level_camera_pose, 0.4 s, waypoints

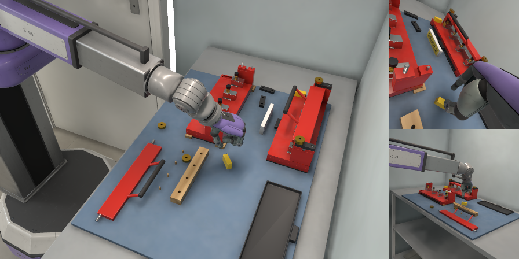R 95 731 704, 0 100 0, 98 0 22, 10, tips 15 27 122, 15 67 123, 6 36 87, -8 31 78, -18 32 70. Base. Camera 820, 0 69 72, 100 0 0
R524683426500600500598500522010t500500500i500500500m500500500r500500500l500500500 B500500500

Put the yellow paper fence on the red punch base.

R523690423500600500597500525010r500500499l500501500
